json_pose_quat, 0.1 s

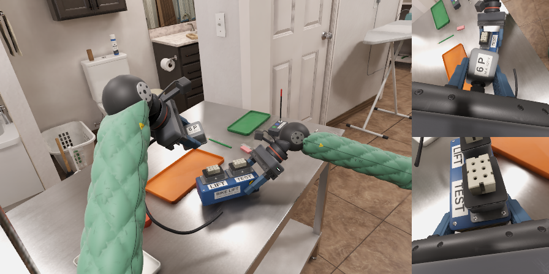R 789 89 40, 24 78 -58, 96 -28 2, 75. L 769 253 276, 20 -68 -71, -85 24 -47, 41. Camera 232 528 603, 76 -44 -49, -55 -83 -10
{"right": {"position": [0.789, 0.089, 0.040], "rotation": [0.269, -0.708, -0.535, -0.374], "gripper": 0.075}, "left": {"position": [0.769, 0.253, 0.276], "rotation": [0.105, 0.497, -0.779, 0.367], "gripper": 0.041}}

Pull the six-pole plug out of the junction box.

{"right": {"position": [0.788, 0.089, 0.026], "rotation": [0.281, -0.708, -0.528, -0.376], "gripper": 0.065}, "left": {"gripper": 0.032}}
